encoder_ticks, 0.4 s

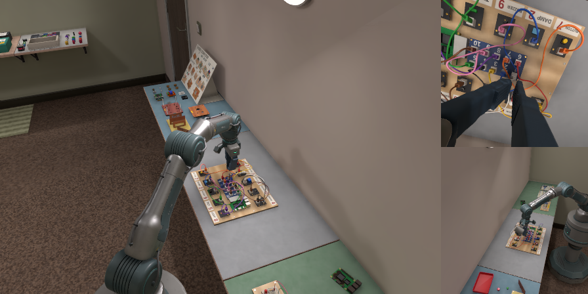R joints -23 50 61 0 69 45, 682 269 84, 0 0 -100, 38 92 0, 8. Torso joints 81. Base. Camera -148 -598 1063, 54 61 -58, 73 -68 -3
1791,2622,2739,2045,2829,2562,8,81,0,0,2048

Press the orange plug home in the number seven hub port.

1788,2587,2806,2044,2799,2498,9,81,0,0,2048
